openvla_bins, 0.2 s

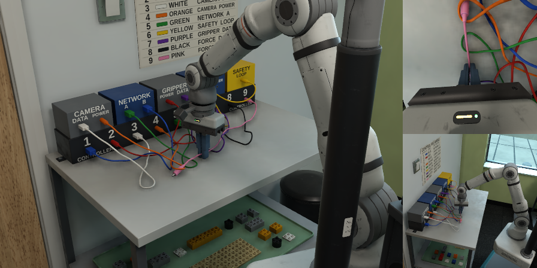R 5 53 1232, 2 91 41, -82 -22 53, 3. Camera 574, -2 -91 -42

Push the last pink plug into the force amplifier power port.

132 120 126 128 131 129 1
